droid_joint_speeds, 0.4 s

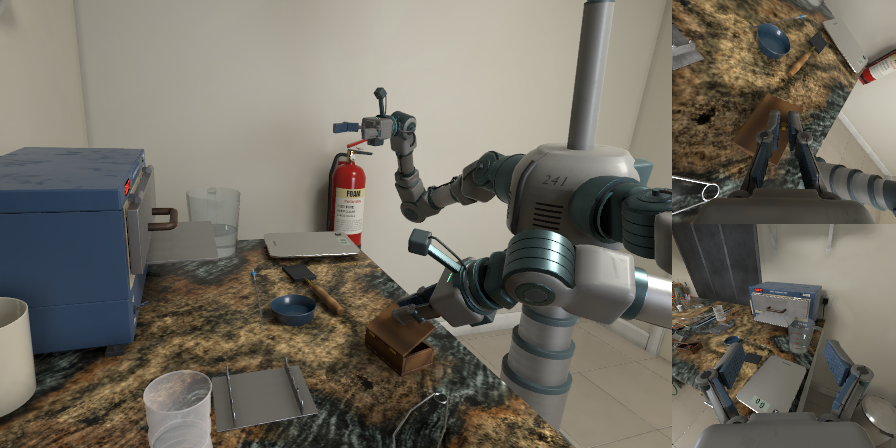R joints 24 55 30 137 -101 64 10, 447 -315 286, 88 48 -7, 48 -88 4, 96. L joints 77 76 -66 111 -60 52 -9, 502 251 78, 33 -73 -59, -63 -64 44, 10. Torso joints 273. Base. Camera 761 778 376, -25 -92 -29, -97 24 6

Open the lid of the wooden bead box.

[0.00, 0.00, 0.00, 0.00, 0.00, 0.00, 0.00, 0.00, 0.13, -0.37, 0.01, -0.67, 0.40, 0.71, 0.33, 0.91, 0.000, 0.000, 0.000, 0.000]
